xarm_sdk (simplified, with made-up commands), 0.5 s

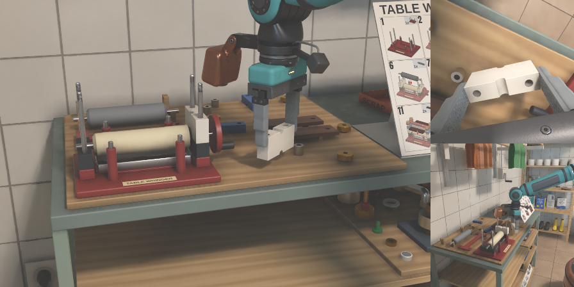R 699 183 834, 0 0 -100, -52 85 0, 83. Camera -106 592 1149, 88 -32 -35, -35 -94 -1
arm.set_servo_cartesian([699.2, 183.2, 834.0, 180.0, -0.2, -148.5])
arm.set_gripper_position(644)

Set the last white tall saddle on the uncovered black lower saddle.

arm.set_servo_cartesian([710.7, 235.2, 951.2, 180.1, -0.1, -139.4])
arm.set_gripper_position(598)
